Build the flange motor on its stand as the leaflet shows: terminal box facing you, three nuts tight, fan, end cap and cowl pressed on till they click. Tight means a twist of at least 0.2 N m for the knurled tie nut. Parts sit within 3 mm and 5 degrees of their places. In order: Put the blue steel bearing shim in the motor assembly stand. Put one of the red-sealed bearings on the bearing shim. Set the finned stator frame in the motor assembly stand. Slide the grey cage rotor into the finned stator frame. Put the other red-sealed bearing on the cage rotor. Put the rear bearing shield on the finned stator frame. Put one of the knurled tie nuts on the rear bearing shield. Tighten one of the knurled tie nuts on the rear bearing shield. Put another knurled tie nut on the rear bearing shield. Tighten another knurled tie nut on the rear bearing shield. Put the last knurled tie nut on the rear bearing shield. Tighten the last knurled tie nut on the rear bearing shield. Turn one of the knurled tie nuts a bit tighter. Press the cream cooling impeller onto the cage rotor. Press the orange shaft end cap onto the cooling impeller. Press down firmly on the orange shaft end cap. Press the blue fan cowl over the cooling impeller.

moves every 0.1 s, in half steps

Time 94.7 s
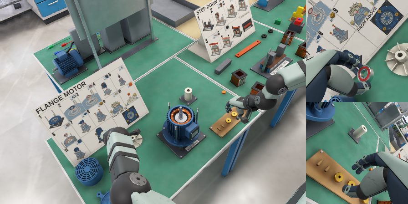C550 R564701398500600500445500584036t512515604i520564605m505564605r492534555e634612382 L440700372500600500562500422027t513482604i520440605m505445604r491464547e474622292

L583406515500504500500
L587406516500504500500
L591406517500506500500
L591410515t501491498i499506499m500503499e527446508
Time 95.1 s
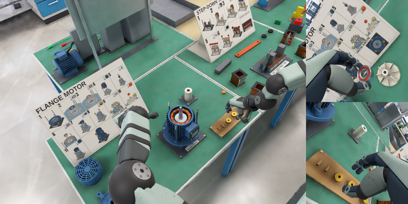C550 R564702398500600500445500584036t512515604i520564605m505564605r492534555e634612382 L458681375499600500560501420027t513482604i520440605m505445604r491464547e477606291

L591414515498504498500t501493499i499505499m500502500
L595424517498506498500
L602434518500508500500
L608450519500508500500
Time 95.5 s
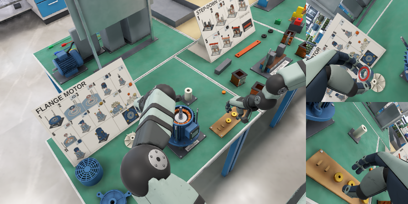C550 R564702398500600500445500584036t512515604i520564605m505564605r492534555e634612383 L479666380499600500556500417027t513482604i520440605m505445605r491464547e485596294

L612464519500508498500
L607480517500508498500
L595492517500506500500
L577502513500506500500e538508529
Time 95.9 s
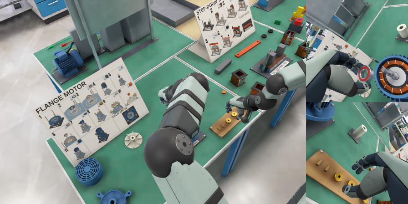C550 R565702398500600500445500584036t512515604i520564605m505564605r492534555e634612383 L500663384499600500552500415027t513482604i520440605m505445605r491464547e496592300

L558504510
L537506503500502500500
L520504499
L508504497
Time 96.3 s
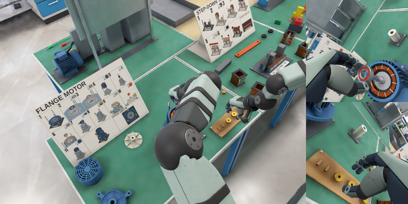C550 R564702398500600500445500584036t512515604i520564605m505564605r492534555e634612383 L507664385499600500551500414027t513482604i520440605m505445605r491464547e500593303

hold
hold
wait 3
L498498498
hold
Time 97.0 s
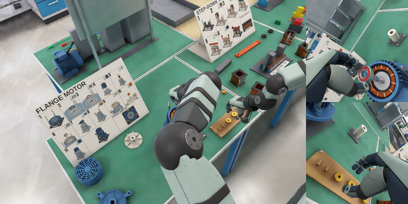C550 R564702398500600500445500584036t512515604i520564605m505564605r492534555e634612383 L507664386499600500551500414027t513482604i520440605m505445605r491464547e500593303

hold
hold
L495502497502500498500
L493508497
L492522497502500498500
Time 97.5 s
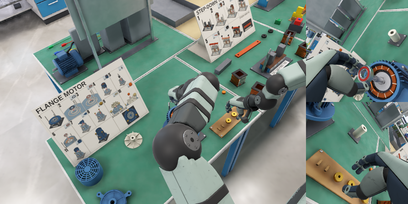C550 R564702398500600500445500584036t512515604i520564605m505564605r492534555e634612383 L506665386500600500551500414027t513482604i520440605m505445605r491464547e499594303

L492532497
L495532497
L497524496
L501512496
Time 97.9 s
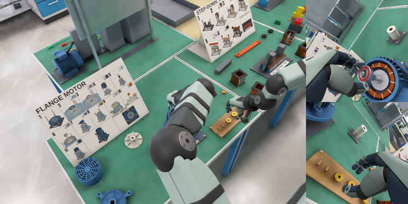C550 R564702398500600500445500584036t512515604i520564605m505564605r492534555e634612383 L505672386501600501551500414027t513482604i520440605m505445605r491464547e498597304

hold
hold
L499498496
hold
L497502496500500498500
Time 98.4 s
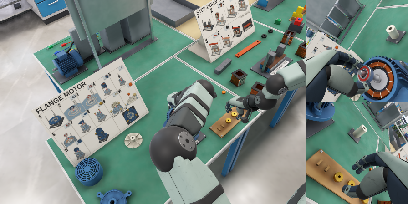C550 R564702398500600500445500584036t512515604i520564605m505564605r492534555e634612383 L505672386501600501551500414027t513482604i520440605m505445605r491464547e498597304

L497504496
L499506496
L500508498
L500510498
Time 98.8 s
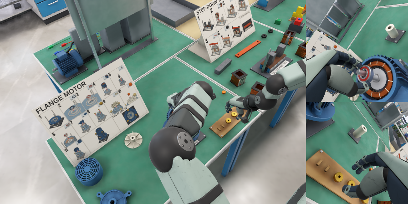C550 R564702398500600500445500584036t512515604i520564605m505564605r492534555e634612383 L505674386502600500551499414027t513482604i520440605m505445605r491464547e497598304

L499508496
L501510496
L501512496
L500510498
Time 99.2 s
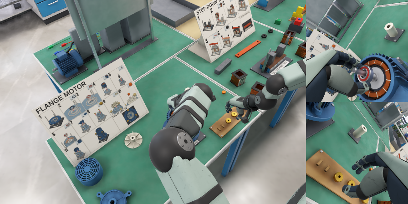C550 R564702398500600500445500584036t512515604i520564605m505564605r492534555e634612383 L505677386502600500551499414027t513482604i520440605m505445605r491464547e497600305

L499510496
L499510496
L499508496
L500508498
